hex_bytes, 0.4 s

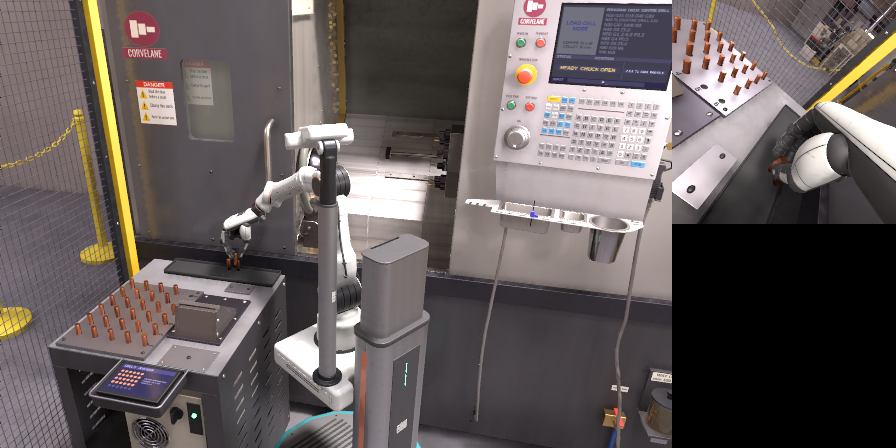R -378 914 1807, -8 100 2, -99 -8 12, 5, tips 21 54 177, 34 80 178, 9 81 178, -14 57 84, -30 57 75. Base. Camera 1863, 0 40 92, 100 -1 0

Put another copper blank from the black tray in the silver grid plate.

B439D378C8937ED6A7FFF80080E7F47F77EC7F48067E97F28068167DE7F880B7E8800800800
